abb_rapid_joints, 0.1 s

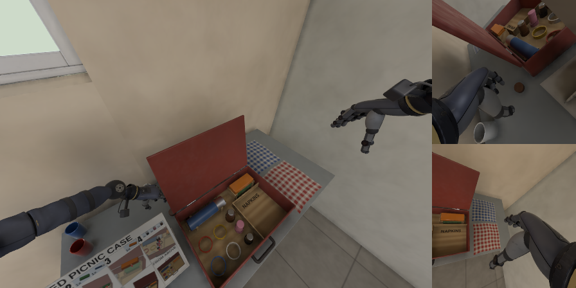R joints 39 71 2 116 75 -102 24, 449 -414 564, 0 0 -100, 100 0 0, 96, tips 15 -12 123, 21 106 124, 4 106 125, -13 107 122, -28 104 102. L joints 47 58 -81 85 106 -35 -60, 483 272 128, -1 0 -100, -43 90 0, 38, tips 15 -10 124, 15 -84 125, 7 -43 74, -10 -40 66, -21 -39 60. Torso joints 909. Base. Head -3 42. Camera 134 -4 828, 74 -4 -67, -5 -100 0
T_ROB_R: MoveAbsJ [39.1,71.0,2.3,116.2,74.6,-102.0,24.5], vmax, fine, tool0;
T_ROB_R: g_MoveTo 96.0;
T_ROB_R: Set_thumb [14.9,-12.1,123.1];
T_ROB_R: Set_index [21.1,105.7,124.2];
T_ROB_R: Set_middle [3.9,106.3,125.3];
T_ROB_R: Set_ring [-12.5,106.7,121.6];
T_ROB_R: Set_little [-28.2,104.4,102.2];
T_ROB_L: MoveAbsJ [47.0,57.8,-81.0,84.6,105.5,-34.5,-59.7], vmax, fine, tool0;
T_ROB_L: g_MoveTo 38.3;
T_ROB_L: Set_thumb [15.0,-10.2,124.2];
T_ROB_L: Set_index [15.2,-83.9,125.5];
T_ROB_L: Set_middle [6.7,-43.1,74.0];
T_ROB_L: Set_ring [-10.0,-39.9,66.0];
T_ROB_L: Set_little [-21.2,-38.9,59.5];
Set_torso [909.2];
Set_base [0.0,0.0,0.0];
Set_head [-2.8,41.7];

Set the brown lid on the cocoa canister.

T_ROB_R: MoveAbsJ [39.2,71.0,2.2,116.2,74.6,-102.1,24.5], vmax, fine, tool0;
T_ROB_R: Set_thumb [14.9,-12.0,123.1];
T_ROB_L: MoveAbsJ [44.4,50.7,-80.8,77.4,104.4,-32.2,-61.4], vmax, fine, tool0;
T_ROB_L: Set_thumb [15.6,-9.7,124.2];
T_ROB_L: Set_index [15.3,-84.1,125.5];
T_ROB_L: Set_middle [6.7,-43.2,74.1];
T_ROB_L: Set_ring [-10.1,-39.8,66.0];
T_ROB_L: Set_little [-21.2,-39.1,58.8];
